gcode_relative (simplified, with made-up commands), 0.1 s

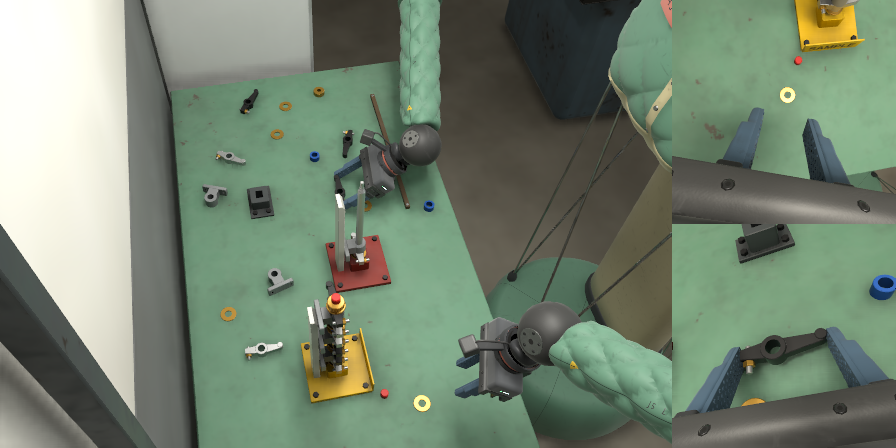R 652 -191 780, 78 -9 -62, -11 -99 0, 81. L 566 348 941, 40 -15 -90, -34 -94 1, 40. Base. Camera 856 728 1981, -12 -56 -82, -98 20 0

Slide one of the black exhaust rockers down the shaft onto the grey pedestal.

T1 G91 G1 X0.4 Y-0.1 Z-1.4 A0.0 B0.2 C0.1 S97.5
